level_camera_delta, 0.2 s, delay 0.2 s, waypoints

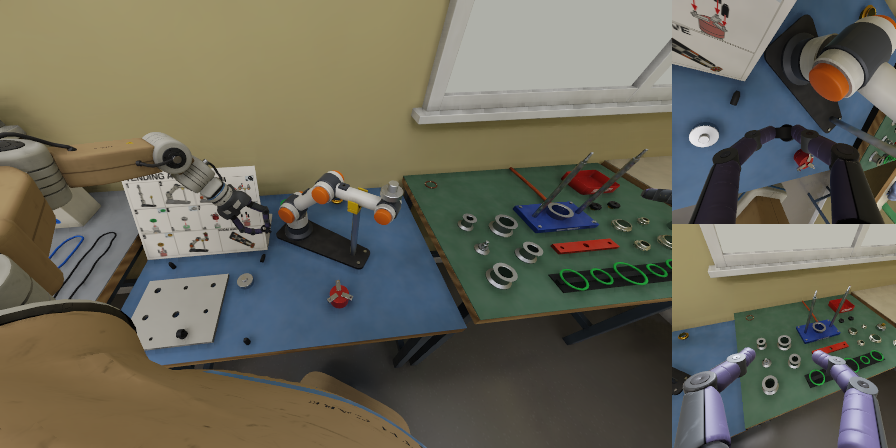R 519 216 249, 21 51 83, 97 0 -24, 66, tips 0 -42 146, 0 41 147. L -227 513 465, 45 89 10, 80 -45 40, 14, tips 0 15 146, 0 -16 146. Base. Head 24 47. Camera 663, 0 73 68, 100 0 0

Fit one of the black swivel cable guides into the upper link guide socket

R500500500500500501501t500499500i500500500 L540462543520525485486t500492497i500513495 B500500501 E503500
